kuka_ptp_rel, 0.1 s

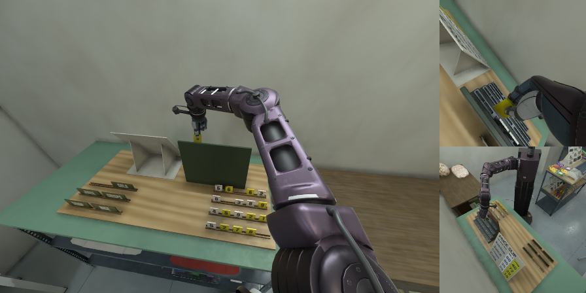R joints 109 36 -124 56 101 -67 50, 626 -298 298, -25 17 -95, 81 -50 -30, 0, tips 12 33 105, 20 46 105, 5 45 106, -8 36 47, -18 35 43. Torso joints 789. Base. Camera 121 -54 682, 63 -46 -63, -59 -81 0

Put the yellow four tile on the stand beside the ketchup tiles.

PTP_REL {A1 -1.43, A2 -0.43, A3 -0.21, A4 0.20, A5 -0.98, A6 0.99, A7 3.40}
